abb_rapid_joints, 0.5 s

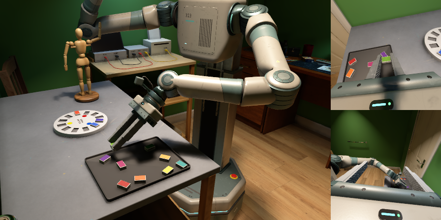R joints 69 49 -11 137 -72 67 25, 410 -116 530, 28 93 -22, 95 -31 -10, 128. L joints 63 38 -78 105 -151 57 56, 751 114 57, 72 -27 -64, -36 -93 0, 31. Torso joints 694. Base. Camera 1177 674 495, -70 -58 -42, -64 77 1
T_ROB_R: MoveAbsJ [69.2,48.8,-11.0,137.1,-72.2,66.8,24.5], vmax, fine, tool0;
T_ROB_R: g_MoveTo 128.0;
T_ROB_L: MoveAbsJ [62.9,37.8,-77.7,105.2,-151.2,57.2,55.8], vmax, fine, tool0;
T_ROB_L: g_MoveTo 30.8;
Set_torso [694.2];
Set_base [0.0,0.0,0.0];

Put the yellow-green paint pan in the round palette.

T_ROB_L: MoveAbsJ [71.9,31.8,-84.5,95.6,-128.4,41.1,30.1], vmax, fine, tool0;
T_ROB_L: g_MoveTo 24.8;
